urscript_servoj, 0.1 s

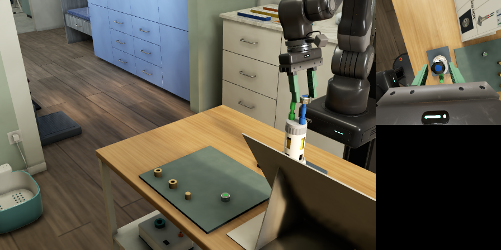R joints -17 20 89 16 64 -71, 486 127 251, 4 27 -96, 99 -14 0, 50. Torso joints 449. Base. Camera 1340 752 680, -53 -72 -45, -80 60 -3
servoj([-0.3053, 0.3507, 1.5593, 0.2808, 1.1252, -1.2324])
rq_move(140)
set_torso([0.449])
set_base([0.000, 0.000, 0.0000])

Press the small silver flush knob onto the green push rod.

servoj([-0.3056, 0.3463, 1.5543, 0.2794, 1.1349, -1.2290])
set_base([0.000, 0.000, 0.0001])
